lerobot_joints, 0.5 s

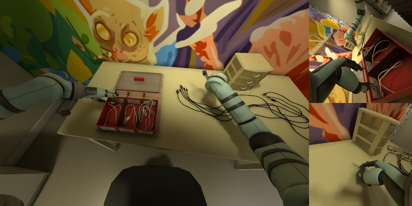R joints 44 37 -22 86 45 -108 145, 632 -321 12, 36 20 -91, 24 -96 -12, 0, tips 27 65 79, 24 92 102, 5 34 54. L joints 37 86 -32 124 106 -44 -29, 468 235 128, 33 -5 -94, -24 96 -13, 47, tips 17 -20 105, 18 -73 106, 3 -86 105. Torso joints 171. Base. Head 2 44. Camera 187 3 532, 55 2 -84, 3 -100 -1
{"right_j1.pos": 44.5, "right_j2.pos": 37.4, "right_j3.pos": -22.5, "right_j4.pos": 85.8, "right_j5.pos": 45.4, "right_j6.pos": -107.9, "right_j7.pos": 145.0, "right_grip.pos": 0, "right_thumb_x.pos": 27.3, "right_thumb_y.pos": 65.5, "right_thumb_z.pos": 79.4, "right_index_x.pos": 24.4, "right_index_y.pos": 92.0, "right_index_z.pos": 102.2, "right_middle_x.pos": 4.5, "right_middle_y.pos": 33.9, "right_middle_z.pos": 53.8, "left_j1.pos": 37.2, "left_j2.pos": 86.0, "left_j3.pos": -31.7, "left_j4.pos": 123.9, "left_j5.pos": 105.7, "left_j6.pos": -43.5, "left_j7.pos": -29.3, "left_grip.pos": 58, "left_thumb_x.pos": 17.3, "left_thumb_y.pos": -20.0, "left_thumb_z.pos": 104.5, "left_index_x.pos": 18.2, "left_index_y.pos": -72.8, "left_index_z.pos": 105.7, "left_middle_x.pos": 3.1, "left_middle_y.pos": -86.2, "left_middle_z.pos": 105.2, "t1.pos": 170.6, "forward.pos": 0.0, "left.pos": 0.0, "turn_left.pos": 0.0, "pan.pos": 1.6, "tilt.pos": 44.0}

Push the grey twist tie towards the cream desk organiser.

{"right_j1.pos": 44.7, "right_j2.pos": 37.3, "right_j3.pos": -22.8, "right_j4.pos": 84.9, "right_j5.pos": 44.9, "right_j6.pos": -107.0, "right_j7.pos": 144.7, "right_grip.pos": 0, "right_thumb_x.pos": 27.7, "right_thumb_y.pos": 66.0, "right_thumb_z.pos": 78.9, "right_index_x.pos": 24.5, "right_index_y.pos": 91.8, "right_index_z.pos": 102.3, "right_middle_x.pos": 4.5, "right_middle_y.pos": 33.9, "right_middle_z.pos": 53.7, "left_j1.pos": 37.2, "left_j2.pos": 85.9, "left_j3.pos": -31.7, "left_j4.pos": 123.9, "left_j5.pos": 105.7, "left_j6.pos": -43.6, "left_j7.pos": -29.3, "left_grip.pos": 58, "left_thumb_x.pos": 17.1, "left_thumb_y.pos": -20.4, "left_thumb_z.pos": 104.2, "left_index_x.pos": 18.2, "left_index_y.pos": -72.4, "left_index_z.pos": 105.5, "left_middle_x.pos": 3.2, "left_middle_y.pos": -85.9, "left_middle_z.pos": 105.5, "t1.pos": 170.6, "forward.pos": 0.0, "left.pos": 0.1, "turn_left.pos": 0.0, "pan.pos": 1.5, "tilt.pos": 43.9}
